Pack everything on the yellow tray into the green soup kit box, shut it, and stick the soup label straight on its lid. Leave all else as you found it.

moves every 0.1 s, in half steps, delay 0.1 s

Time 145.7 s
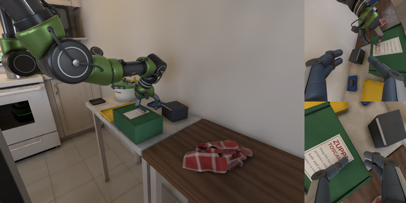C521 R496581430517591539595474519037t500475644i512528647m488529647e447513347 L465551456591531473460577450060t500539646i512462647m488462646e370520410

R448506462t500494502
R448506462t500493502
R449506463t500492502
R452506464t500492501
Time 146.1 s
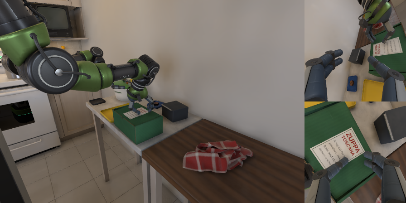C521 R488581424517591539595474519037t500475645i512528647m488529647e441516340 L465551456591531473460577451060t500539646i512462647m488462646e370520410

R462506471t500491501
R475506481
Rt500492501
Rt500492501
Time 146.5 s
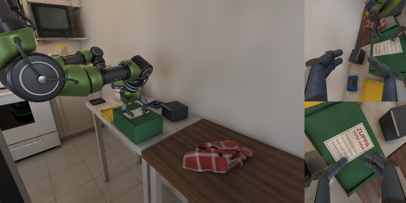C521 R482581420517591539595474519040t500472645i512528647m488529647e436518335 L465551456591531473460577451060t500539646i512462647m488462646e370520410

hold
hold
R495482494
R495456494t500487501i500504500m500504500
R498424497t500484500i500510500m500509500
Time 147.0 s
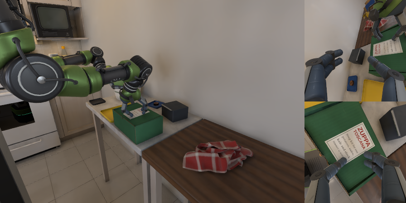C521 R482581420517591538595475519043t500469646i512528647m488529647e435518334 L465551456591531473460577451060t500539646i512462647m488462646e370520410

R497404500t500494500m500509500
R497392500t500500499
R499394498t500504500
R499424498
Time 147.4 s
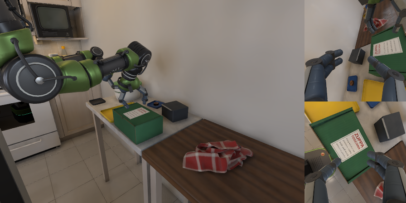C521 R482566419517591538595474519062t500457646i512537647m488537647e435519334 L465551456591531473460577451060t500539646i512462647m488462646e370520410

Rt500502500
hold
hold
hold
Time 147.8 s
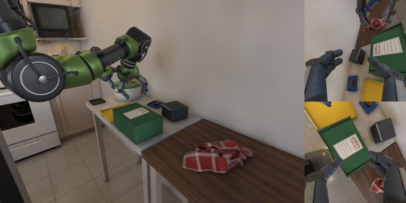C521 R482557420517591538595474519060t500461646i512538647m488538647e436518335 L465551456591531473460577451060t500539646i512462647m488462646e370520410

hold
hold
hold
hold
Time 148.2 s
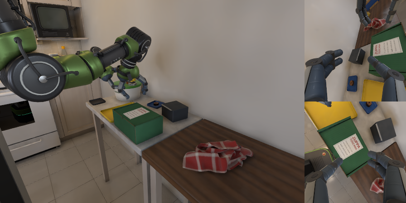C521 R482557420517591538595474519060t500461646i512538647m488538647e436518335 L465551456591531474460577451060t500539646i512462647m488462646e370520410

hold
hold
hold
hold
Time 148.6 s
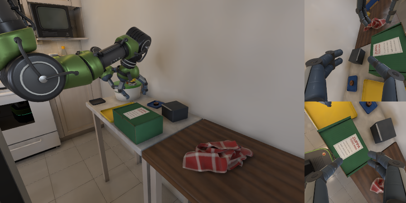C521 R482557420517591538595474519060t500461646i512538647m488538647e436518335 L465551456591531474460577451060t500539646i512462647m488462646e370520410

done
